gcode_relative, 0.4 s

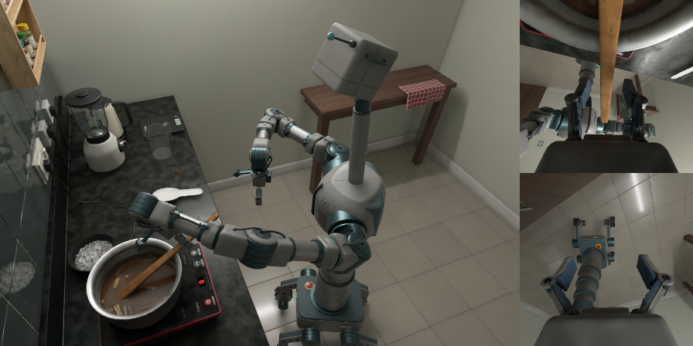R 360 -131 181, 0 0 -100, 0 -100 0, 96. L 575 239 352, -30 -25 -92, 64 -76 0, 55. Base. Camera 287 927 1271, 5 -74 -67, -100 -7 0

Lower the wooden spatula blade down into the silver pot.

T1 G91 G1 X-0.1 Y-0.5 Z0.0
T2 G91 G1 X-5.0 Y14.2 Z68.4 A-2.5 B-8.5 C3.3 S55.5
